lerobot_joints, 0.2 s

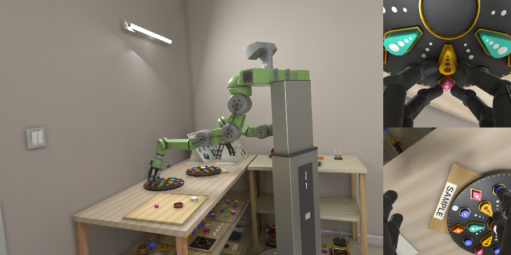R joints -19 -11 79 42 124 142 53, 495 -55 118, 0 0 -100, 0 100 0, 126, tips 18 -74 147, 18 74 147, -18 74 147, -18 -74 147. L joints 26 21 46 23 10 -90 -13, 591 521 37, 11 36 -93, -96 28 0, 22, tips 18 19 147, 18 -19 147, -18 -13 146, -18 13 146. Torso joints 690. Base. Camera -940 1307 497, 80 -60 -7, -60 -80 -7
{"right_j1.pos": -18.9, "right_j2.pos": -11.0, "right_j3.pos": 78.6, "right_j4.pos": 42.4, "right_j5.pos": 124.5, "right_j6.pos": 142.1, "right_j7.pos": 53.4, "right_grip.pos": 100, "right_thumb_x.pos": 18.4, "right_thumb_y.pos": -73.8, "right_thumb_z.pos": 146.7, "right_index_x.pos": 18.4, "right_index_y.pos": 73.6, "right_index_z.pos": 146.7, "right_middle_x.pos": -18.4, "right_middle_y.pos": 73.6, "right_middle_z.pos": 146.7, "right_ring_x.pos": -18.4, "right_ring_y.pos": -73.6, "right_ring_z.pos": 146.7, "left_j1.pos": 25.7, "left_j2.pos": 21.2, "left_j3.pos": 45.9, "left_j4.pos": 22.9, "left_j5.pos": 9.7, "left_j6.pos": -89.7, "left_j7.pos": -13.4, "left_grip.pos": 18, "left_thumb_x.pos": 18.3, "left_thumb_y.pos": 19.3, "left_thumb_z.pos": 146.9, "left_index_x.pos": 18.4, "left_index_y.pos": -19.1, "left_index_z.pos": 147.5, "left_middle_x.pos": -18.4, "left_middle_y.pos": -12.7, "left_middle_z.pos": 145.5, "left_ring_x.pos": -18.4, "left_ring_y.pos": 12.9, "left_ring_z.pos": 146.0, "t1.pos": 690.1, "forward.pos": 0.0, "left.pos": 0.0, "turn_left.pos": 0.0}

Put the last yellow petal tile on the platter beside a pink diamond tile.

{"right_j1.pos": -18.9, "right_j2.pos": -11.0, "right_j3.pos": 78.6, "right_j4.pos": 42.5, "right_j5.pos": 124.5, "right_j6.pos": 142.1, "right_j7.pos": 53.4, "right_grip.pos": 100, "right_thumb_x.pos": 18.4, "right_thumb_y.pos": -73.8, "right_thumb_z.pos": 146.7, "right_index_x.pos": 18.4, "right_index_y.pos": 73.6, "right_index_z.pos": 146.7, "right_middle_x.pos": -18.4, "right_middle_y.pos": 73.6, "right_middle_z.pos": 146.7, "right_ring_x.pos": -18.4, "right_ring_y.pos": -73.6, "right_ring_z.pos": 146.7, "left_j1.pos": 25.7, "left_j2.pos": 21.2, "left_j3.pos": 45.9, "left_j4.pos": 22.9, "left_j5.pos": 9.7, "left_j6.pos": -89.6, "left_j7.pos": -13.4, "left_grip.pos": 22, "left_thumb_x.pos": 18.3, "left_thumb_y.pos": 21.5, "left_thumb_z.pos": 146.9, "left_index_x.pos": 18.4, "left_index_y.pos": -22.1, "left_index_z.pos": 147.5, "left_middle_x.pos": -18.4, "left_middle_y.pos": -16.7, "left_middle_z.pos": 146.5, "left_ring_x.pos": -18.4, "left_ring_y.pos": 16.9, "left_ring_z.pos": 146.0, "t1.pos": 690.1, "forward.pos": -0.2, "left.pos": -0.1, "turn_left.pos": 0.0}
